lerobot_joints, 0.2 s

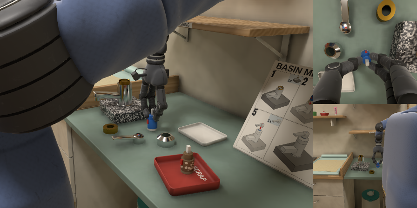R joints 114 9 -112 112 -65 15 118, 615 111 62, -1 0 -100, 27 96 0, 15, tips 0 -17 176, 15 22 178, -15 19 179. Torso joints 643. Camera -50 -581 439, 66 67 -34, 72 -69 3
{"j1.pos": 114.0, "j2.pos": 8.9, "j3.pos": -111.6, "j4.pos": 112.5, "j5.pos": -64.8, "j6.pos": 15.4, "j7.pos": 118.1, "grip.pos": 10, "thumb_x.pos": 0.0, "thumb_y.pos": -17.0, "thumb_z.pos": 176.0, "index_x.pos": 15.2, "index_y.pos": 21.8, "index_z.pos": 177.8, "middle_x.pos": -15.2, "middle_y.pos": 19.1, "middle_z.pos": 178.6, "t1.pos": 642.9}

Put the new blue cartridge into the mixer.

{"j1.pos": 114.0, "j2.pos": 8.8, "j3.pos": -111.7, "j4.pos": 112.4, "j5.pos": -64.9, "j6.pos": 15.5, "j7.pos": 118.1, "grip.pos": 0, "thumb_x.pos": 0.0, "thumb_y.pos": -8.2, "thumb_z.pos": 172.8, "index_x.pos": 15.2, "index_y.pos": 13.3, "index_z.pos": 174.9, "middle_x.pos": -15.2, "middle_y.pos": 8.1, "middle_z.pos": 174.6, "t1.pos": 642.9}
